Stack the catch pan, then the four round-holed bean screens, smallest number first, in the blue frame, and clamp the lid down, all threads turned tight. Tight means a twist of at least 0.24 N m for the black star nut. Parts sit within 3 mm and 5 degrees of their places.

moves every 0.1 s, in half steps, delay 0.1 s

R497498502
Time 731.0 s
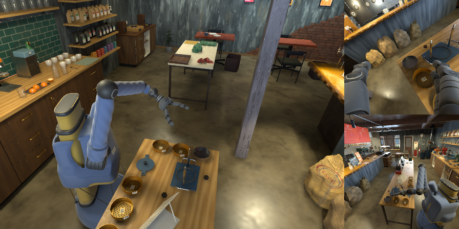C532 R519714591576550458437540433152t500408677i515590678m485590678e410638535

R498496501
R498490501e503494501
R498482501e503484501
R497474502e503476501
R497470502e504472499
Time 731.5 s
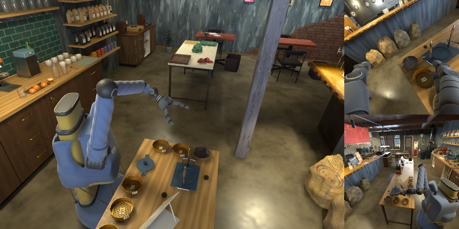C532 R519712591576550458437540433152t500408677i515590678m485590678e410635535

R497462502e504466499
R498454501e504460499
R498448501e502456499
R497444502e499456498
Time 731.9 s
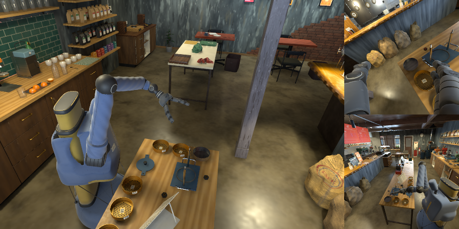C532 R519705591576550458437540433152t500408677i515590678m485590678e410629535

R498450504e502458499
R498454504e503460501
R498456501e503460501
R498458501e503460501
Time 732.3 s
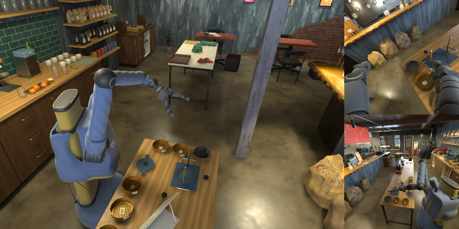C532 R519694591576550458437540433152t500408677i515590678m485590678e410620535

R497458502e504460499
R497456502e504460499
R497458502e503460501
R498460501e503460501
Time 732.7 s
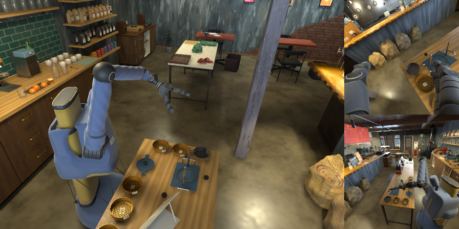C532 R519685591576550458437540433152t500408677i515590678m485590678e410611535

R498456501e503460501
R497456502e504460499
R497458502e504460499
R497458502e503460501
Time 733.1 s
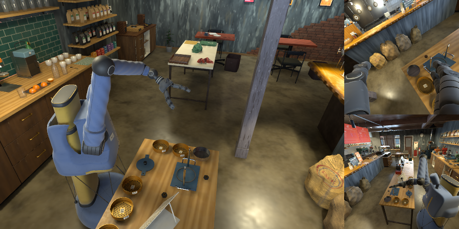C532 R519677591576550458437540433152t500408677i515590678m485590678e409602535

R498458504e503460501
R498458504e504460499
R498456501e504460499
R498456501e502460499
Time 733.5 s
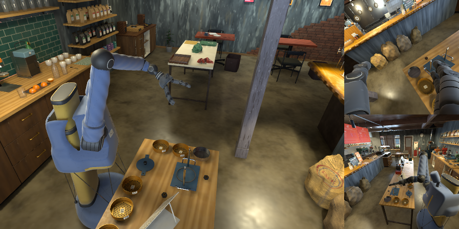C532 R519668591576550458437540433152t500408677i515590678m485590678e410593535

R497456502e503460501
R497456502e503460501
R497458502e504460499
R497460502e504460499
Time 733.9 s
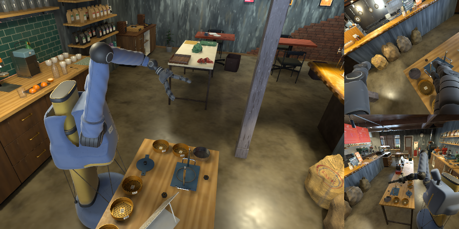C532 R519659591576550458437540433152t500408677i515590678m485590678e409585535

R497458502e504460499
R497456502e503460501
R497454502e503460501
R497456502e504460499
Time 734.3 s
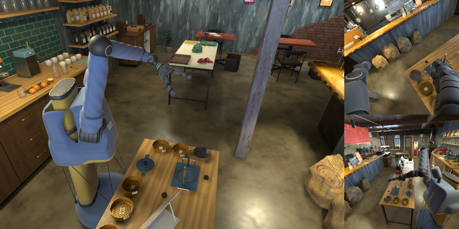C532 R519650591576550458437540433152t500408677i515590678m485590678e409576535

R498456504e504460499
R499456503e503460501
R497458502e503460501
R497458502e504460499
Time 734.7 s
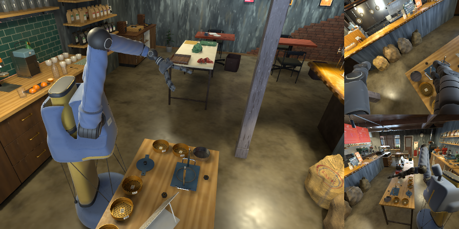C532 R520640591576550458437540433152t500408677i515590678m485590678e409565535

R497456502e504460499
R497458502e504460499
R497462502e506460501
R497468502e507460503
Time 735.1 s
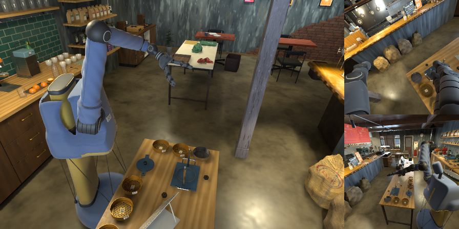C532 R519633591576550458437540433152t500408677i515590678m485590678e410558535

R497474502e506468501
R497482502e504482499
hold
hold
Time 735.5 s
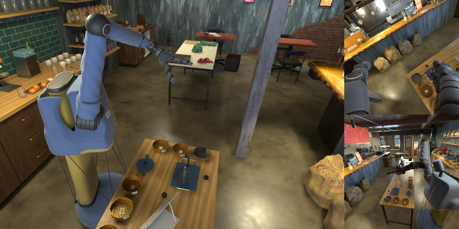C532 R519628591576550458437540433152t500408677i515590678m485590678e410551535

hold
R498492504
R498488504e504492499
R497480502e504482499
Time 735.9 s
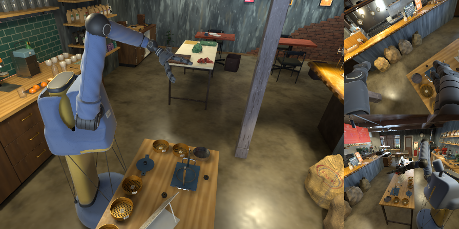C532 R520627591576550458437540433152t500408677i515590678m485590678e410551535

R497474502e504476499
R497468502e504470499
R497460502e504464499
R497454502e502458499
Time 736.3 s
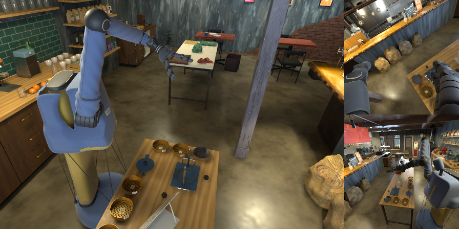C532 R520621591576550458437540433152t500408677i515590678m485590678e410546535

R497448502e502458499
R497444502e501458497
R497448502e502458499
R497456502e503458501
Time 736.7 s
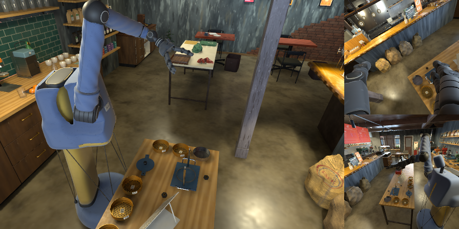C532 R519611591576550458437540433152t500408677i515590678m485590678e409537535

R498454504e504458499
R498454504e504458499
R497454502e504458499
R495458503e504458499
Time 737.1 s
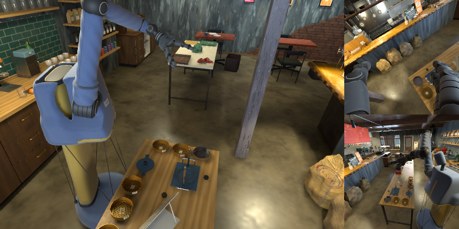C532 R520600591576550458437540433152t500408677i515590678m485590678e409526535

R495456503e504458499
R497452502e503458501
R497454502e503458501
R497454502e504458499
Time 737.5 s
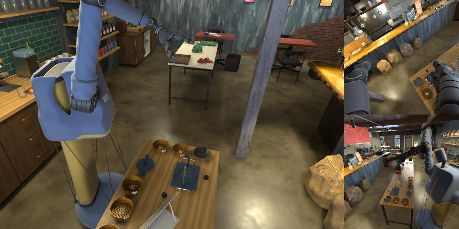C532 R519592591576550458437540433152t500408677i515590678m485590678e409519535

R498456504e504458499
R498458504e504460499
R497458502e504460499
R497454502e503458498
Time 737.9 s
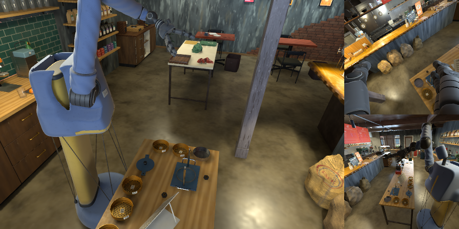C532 R520583591576550458437540433152t500408677i515590678m485590678e409510535

R495454503e504458499
R495454503e504458499
R497456502e504458499
R497456502e503458501
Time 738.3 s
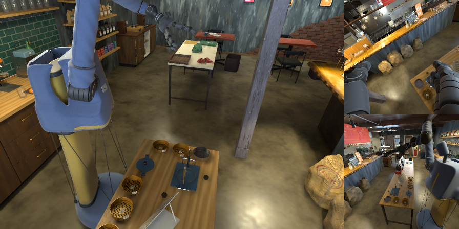C532 R519574591576550458437540433152t500408677i515590678m485590678e409500535

R497454502e503460501
R498456504e504460499
R497456502e504460499
R495458503e504460499
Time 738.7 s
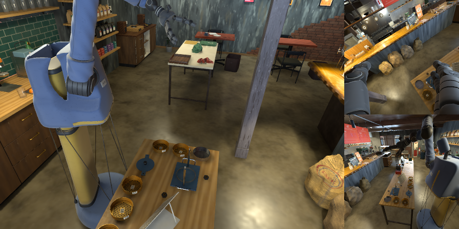C532 R520565591576550458437540433152t500408677i515590678m485590678e409491535

R495458503e504460499
R497456502e504460499
R498454504e504460499
R496456505e504460499
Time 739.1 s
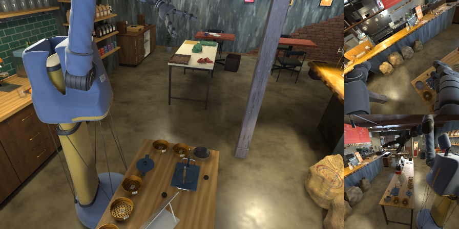C532 R520556591576550458437540433152t500408677i515590678m485590678e409483535

R495458503e504460499
R497458502e504460499
R497456502e504460499
R497460502e506460501
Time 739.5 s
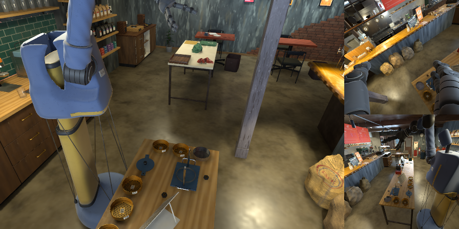C532 R520546591576550458437540433152t500408677i515590678m485590678e409472535

R495466503e508460502
R496474505e508468502
R498482504e506480501
R497490502
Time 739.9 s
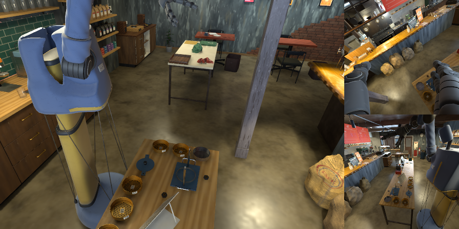C532 R520541591576550458437540433152t500408677i515590678m485590678e410465536

hold
hold
hold
hold
